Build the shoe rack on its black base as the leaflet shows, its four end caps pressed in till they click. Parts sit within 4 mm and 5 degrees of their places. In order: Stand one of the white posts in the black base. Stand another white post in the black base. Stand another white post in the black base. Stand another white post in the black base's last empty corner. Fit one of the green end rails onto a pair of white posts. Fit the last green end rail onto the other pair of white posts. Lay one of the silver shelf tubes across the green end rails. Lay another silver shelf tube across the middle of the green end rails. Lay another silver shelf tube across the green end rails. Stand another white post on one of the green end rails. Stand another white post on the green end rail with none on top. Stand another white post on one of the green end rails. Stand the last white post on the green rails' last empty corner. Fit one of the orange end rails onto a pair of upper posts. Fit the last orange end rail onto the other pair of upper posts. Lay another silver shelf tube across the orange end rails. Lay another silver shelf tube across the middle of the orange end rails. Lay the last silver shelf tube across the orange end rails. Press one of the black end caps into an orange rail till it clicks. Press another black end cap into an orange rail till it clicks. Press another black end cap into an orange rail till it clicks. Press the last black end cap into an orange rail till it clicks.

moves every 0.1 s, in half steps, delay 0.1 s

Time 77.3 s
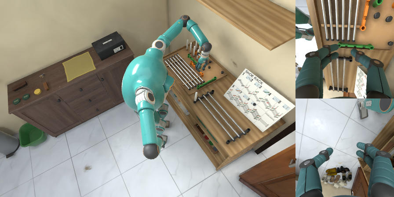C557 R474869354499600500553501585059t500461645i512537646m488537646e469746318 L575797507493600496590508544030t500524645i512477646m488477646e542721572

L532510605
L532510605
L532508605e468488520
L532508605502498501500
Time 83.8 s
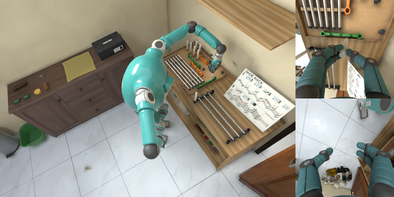C557 R474869354499600500553501585059t500461645i512537646m488537646e469746318 L600801496492600496589509545004t500510644i512489646m488490646e556727556

L501508405
L501510415
L500508438
L500508459
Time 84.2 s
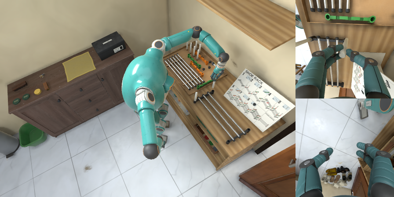C557 R474869354499600500553501585059t500461645i512537646m488537646e469746318 L600803477492600496589509545004t500510644i512489646m488490646e563729541

L500504482
hold
hold
L500500500
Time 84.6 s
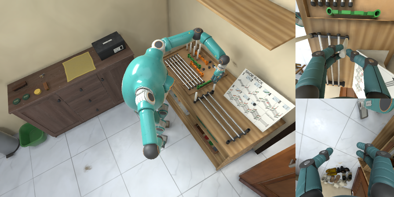C557 R474869354499600500553501585059t500461645i512537646m488537646e469746318 L600803473492600496589509545004t500510644i512489646m488490646e565730537

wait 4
Lt500487494i500512494m500511495
hold
hold
L500502500
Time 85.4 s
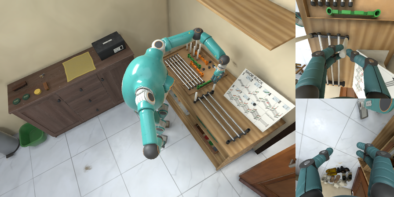C557 R474869354499600500553501585059t500461645i512537646m488537646e469746318 L600803473492600496589509545004t500511644i512489645m488490645e565730537

L500508500
L500512500
L500512500
L500510500
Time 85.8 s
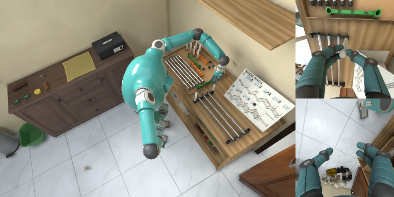C557 R474869354499600500553501585059t500461645i512537646m488537646e469746318 L600805473492600496589509545004t500511644i512489645m488490645e565731537

L499512502
L499512502
L500512500
L500510500
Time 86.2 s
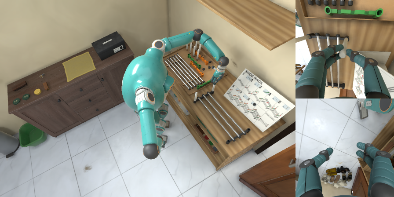C557 R474869354499600500553501585059t500461645i512537646m488537646e469746318 L600807473492600496589509545004t500511644i512489645m488490645e565732537

L500514500
L500500500
hold
hold
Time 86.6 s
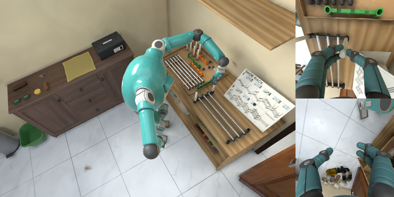C557 R474869354499600500553501585059t500461645i512537646m488537646e469746318 L600808473492600496589509544004t500510644i512489645m488490645e565732537

hold
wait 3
L499496502
L502494501
L507494501
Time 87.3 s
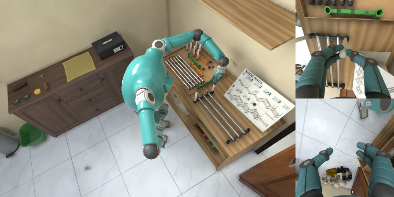C557 R474869354499600500553501585059t500461645i512537646m488537646e469746318 L600807473492600496589509545004t500510644i512489645m488490645e565732537

L508496499
L506500499
L503504500
L500508500
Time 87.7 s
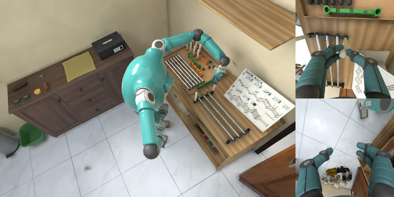C557 R474869354499600500553501585059t500461645i512537646m488537646e469746318 L601807473492600496589509545004t500510644i512489645m488490645e565732536

L499510502
L499512502
L500512500
L500512500
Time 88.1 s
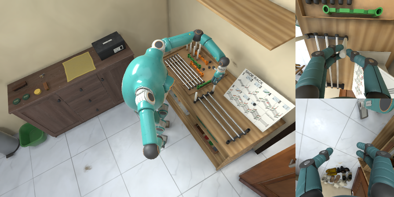C557 R474869354499600500553501585059t500461645i512537646m488537646e469746318 L601809473492600496589509545004t500510644i512489645m488490645e565733536

L500512500
L500512500
L500512500
hold
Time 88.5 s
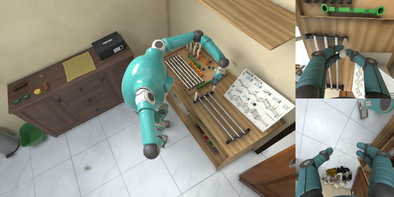C557 R474869354499600500553501585059t500461645i512537646m488537646e469746318 L601811473492600496589509545004t500511644i512489645m488490645e565734536

L500500500
hold
Lt500486494i500511496
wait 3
Lt500487494m500510496
Lt500494497i500505498m500505498
Lt500501500i500499500m500499500
Lt500502500i500498500m500499500
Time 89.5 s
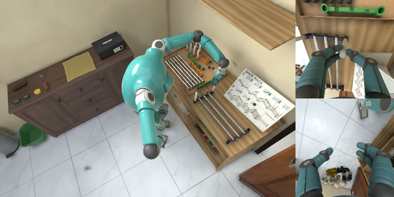C557 R474869354499600500553501585059t500461645i512537646m488537646e469746318 L601811473492600496589509545005t500511644i512488646m488489646e565734536

Lt500503500i500497500m500497500
Lt500504500i500496500m500496500
Lt500506500i500494500m500494500
Lt500506501i500494501m500494501
Li500497501
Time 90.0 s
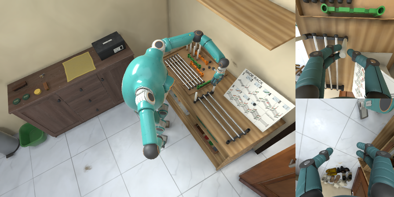C557 R474869354499600500553501585059t500461645i512537646m488537646e469746318 L601812473492600496589509545014t500515645i512484646m488485646e565734536

hold
Lt500502500
L500486500t500505500i500496500m500496500
L500466500m500496500
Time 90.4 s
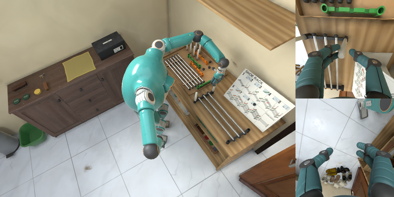C557 R474869354499600500553501585059t500461645i512537646m488537646e469746318 L601812473492600496589509545021t500520645i512481647m488481646e565734536

L500452503
L498454512
L500458534m500499500
L499466561
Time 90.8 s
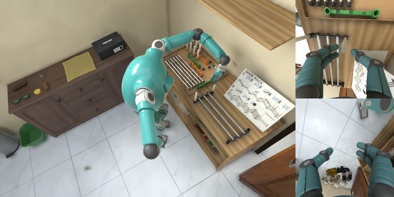C557 R474869354499600500553501585059t500461645i512537646m488537646e469746318 L601803474492600496589509545030t500524645i512477647m488478646e565730538

L497476586
L494484601
L496490608502502501500
L495496610
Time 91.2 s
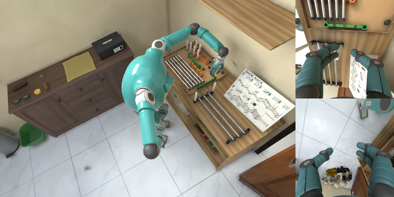C557 R474869354499600500553501585059t500461645i512537646m488537646e469746318 L601797491492600496589509545030t500524645i512477647m488477646e559726551

L493502609
L493504609
L493508609
L493510609e452486548
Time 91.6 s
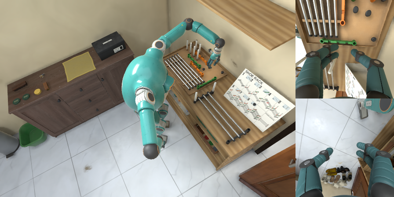C557 R474869354499600500553501585059t500461645i512537646m488537646e469746318 L599797514492600496589509544030t500524645i512477647m488477646e549724566

L493512609
L493512609
L490514609
L491510607
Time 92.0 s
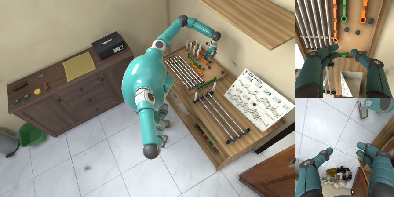C557 R474869354499600500553501585059t500461645i512537646m488537646e469746318 L598800538492600496589509544030t500524645i512477647m488477646e539722575

L493508609
L493506609
L495506610
L493506609
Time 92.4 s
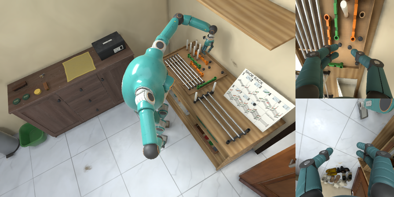C557 R474869354499600500553501585059t500461645i512537646m488537646e469746318 L596801561492600496589509544030t500524645i512477647m488477646e531722581

L492506610
L491508607
L490510603
L489512595
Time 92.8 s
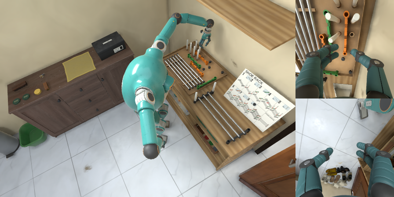C557 R474869354499600500553501585059t500461645i512537646m488537646e469746318 L594803585492600496589509544030t500524645i512477647m488477646e527723584

L490512575
L492510550
L495506527
hold
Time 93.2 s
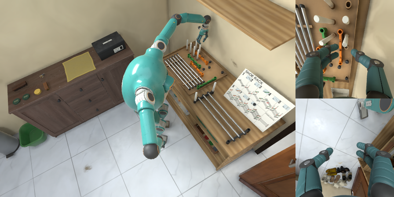C557 R474869354499600500553501585059t500461645i512537646m488537646e469746318 L592805601492600496589509544030t500524645i512477647m488477646e527725584

hold
hold
hold
hold
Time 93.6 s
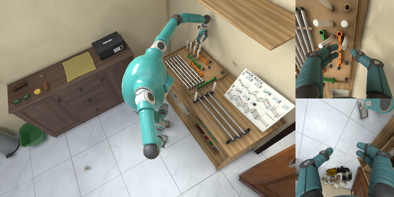C557 R474869354499600500553501585059t500461645i512537646m488537646e469746318 L592806602492600497589509544030t500524645i512477647m488477646e528726584

hold
L497514500t500495500i500505500m500505500
L496528499500498500500
L496536499t500495500i500505500e510508498
L498534499t500496499i500503499m500503499
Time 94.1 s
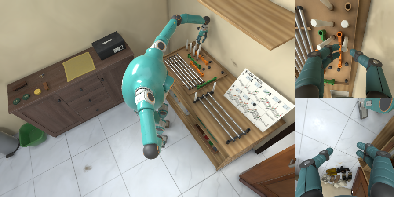C557 R474869354499600500553501585059t500461645i512537646m488537646e469746318 L591809602492600497589509545022t500520645i512481647m488481646e528726584

L500528500t500499500i500501500m500501500
L499520502
L500512500
hold
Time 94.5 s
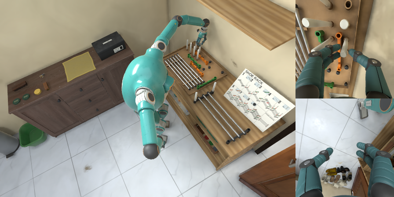C557 R474869354499600500553501585059t500461645i512537646m488537646e469746318 L591815602492600497589509545019t500519645i512482647m488482646e529728584

L500500500
Lt500496500i500504500m500504500
Lt500495500i500505500
Li500505500m500505500
Lt500495500i500505500m500505500
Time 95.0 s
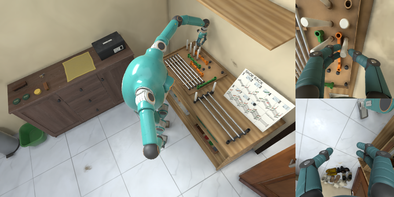C557 R474869354499600500553501585059t500461645i512537646m488537646e469746318 L591815602492600497589509545014t500516645i512484647m488485646e529729583

Lt500495500i500505500m500505500
Lt500498500i500505500m500505500
Lt500497499i500503499m500502499
Lt500491496i500507497m500507497
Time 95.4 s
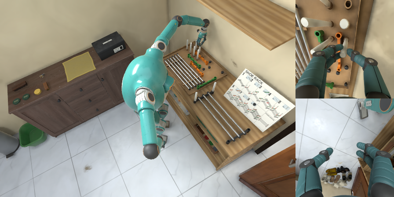C557 R474869354499600500553501585059t500461645i512537646m488537646e469746318 L591815602492600497589509545007t500513646i512489647m488489647e529728583

Lt500484492i500511494m500511495
Lt500483491i500512494m500512494
Lt500483492i500513495m500512495
Li500513495
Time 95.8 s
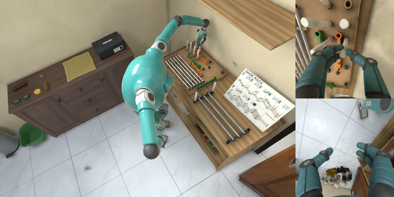C557 R474869354499600500553501585059t500461645i512537646m488537646e469746318 L591815602492600497589509545004t500511645i512490646m488490646e529728583

hold
hold
L500478500
L501456498
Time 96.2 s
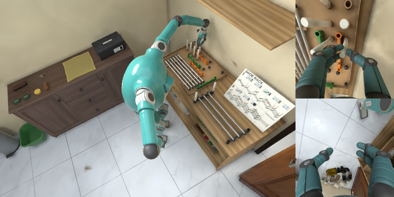C557 R474869354499600500553501585059t500461645i512537646m488537646e469746318 L591815602492600497589509545004t500511645i512490646m488490646e529729583

L503448490
L503454474
L508462444
L509468417500498500500
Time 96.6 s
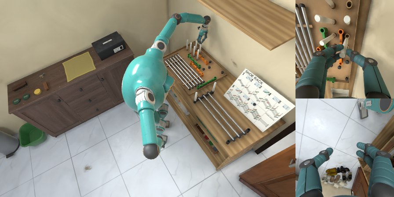C557 R474869354499600500553501585059t500461645i512537646m488537646e469746318 L592805598492600497589508545004t500511645i512490646m488490646e527724584

L512476398500496500500
L514484392
L515492388499496502500
L515496388499494502500
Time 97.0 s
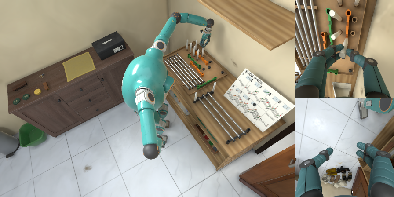C557 R474869354499600500553501585059t500461645i512537646m488537646e469746318 L594800576492600497588508547004t500511645i512490646m488490646e526721584

L514500389500494500500e528500482
L512502388498494499500e535500477
L514504387497494500500
L514506387499496502500
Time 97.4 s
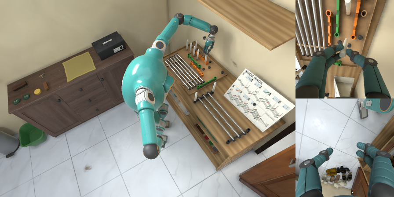C557 R474869354499600500553501585059t500461645i512537646m488537646e469746318 L597800552493600496586508550004t500511645i512490646m488490646e533721580

L515504388500496500500
L514502389500494500500
L514500389500494500500
L514500389500496500500
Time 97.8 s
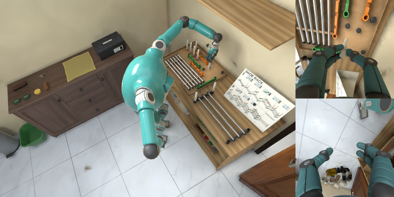C557 R474869354499600500553501585059t500461645i512537646m488537646e469746318 L600801528492600496584509554004t500511645i512490646m488490646e543724572

L515500388498496499500e551506441
L514502389498494499500
L513502397
L511502405500496500500
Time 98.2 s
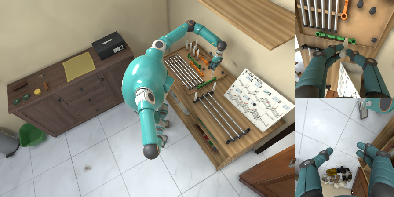C557 R474869354499600500553501585059t500461645i512537646m488537646e469746318 L603801504493600496582509557004t500511645i512490646m488490646e554726560

L508504431
L504504454
L502502478
hold
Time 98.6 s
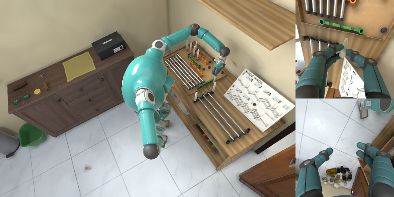C557 R474869354499600500553501585059t500461645i512537646m488537646e469746318 L605802491492600496581509558004t500511645i512490646m488490646e560728549

hold
hold
B501499499
B505495497
B511489494
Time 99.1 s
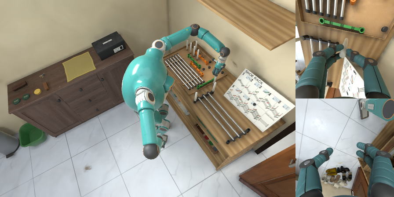C557 R474869354499600500553501585059t500461645i512537646m488537646e469746317 L605802491493600495581509558004t500511645i512490646m488490646e561729548

B517483491
B522477488
B526473485
B530469482
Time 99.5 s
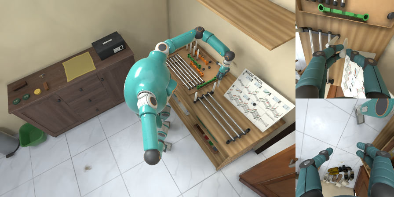C557 R477869344499600500555501583059t500461645i512537646m488537646e470746310 L612802477493600496583509555004t500511645i512490646m488490646e568729538

B533466481
B534464480
B535463479
B536463479
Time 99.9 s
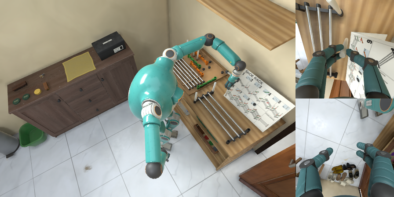C557 R481869326499600500560501580059t500461645i512537646m488537646e472746293 L624802451492600496586509550004t500511645i512490646m488490646e582729516

B535464480
B533466481
B530469482
B527472484
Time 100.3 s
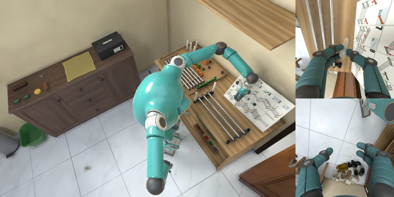C557 R484869307499600500565501576059t500461645i512537646m488537646e474746274 L634802423492600497589509545004t500511645i512490646m488490646e597729490

B523476487
B518482490
B513487493
B507493496
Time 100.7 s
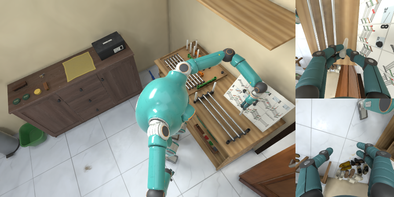C557 R485869295499600500567500574059t500461645i512537646m488537646e474746261 L640802405492600497590509542004t500511645i512490646m488490646e606729472

Lt500485493i500514494m500512495
hold
hold
hold
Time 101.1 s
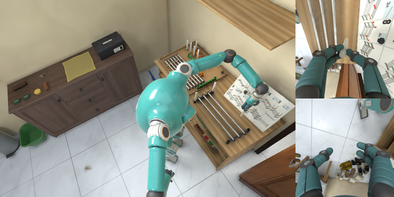C557 R485869294499600500568501574059t500461645i512537646m488537646e474746259 L640802404492600497591509541004t500511645i512490646m488490646e607729469

hold
hold
hold
L504492485
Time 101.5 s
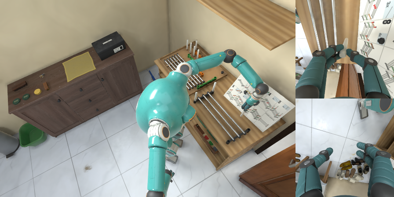C557 R485869294499600500568501574059t500461645i512537646m488537646e474746259 L640802404492600497591509541004t500511645i512490646m488490646e607729469

L512486466
L521494440500498500500
L529506418500496500500
L530516408
